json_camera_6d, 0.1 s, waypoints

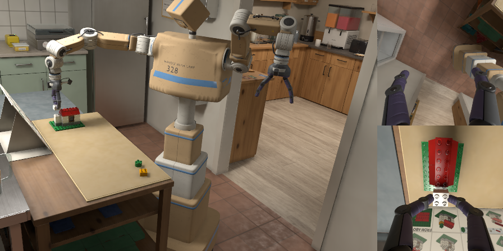R -702 -107 1915, -9 92 39, 57 37 -74, 24, tips 0 -20 145, 0 22 145. L 368 -123 1543, -9 92 39, -93 -22 31, 126, tips 0 75 146, 0 -74 147. Base. Camera 831, 9 -92 -38
{"right": {"position": [-0.702, -0.107, 1.915], "rotation": [0.817, -0.154, 0.555, 0.569, 0.366, -0.737], "gripper": 0.024, "thumb": [0.000, -0.020, 0.145], "index": [0.000, 0.022, 0.145]}, "left": {"position": [0.368, -0.123, 1.543], "rotation": [-0.365, 0.331, -0.870, -0.927, -0.218, 0.306], "gripper": 0.126, "thumb": [0.000, 0.075, 0.146], "index": [0.000, -0.074, 0.147]}, "base": [0.000, 0.000, 0.000]}

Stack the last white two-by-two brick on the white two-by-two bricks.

{"right": {"position": [-0.705, -0.087, 1.922], "rotation": [0.814, -0.155, 0.560, 0.574, 0.365, -0.733], "gripper": 0.011, "thumb": [0.000, 0.010, 0.129], "index": [0.000, -0.022, 0.120]}, "left": {"position": [0.368, -0.123, 1.543], "rotation": [-0.365, 0.330, -0.871, -0.927, -0.218, 0.306], "gripper": 0.126, "thumb": [0.000, 0.075, 0.146], "index": [0.000, -0.074, 0.147]}, "base": [0.000, 0.000, 0.000]}
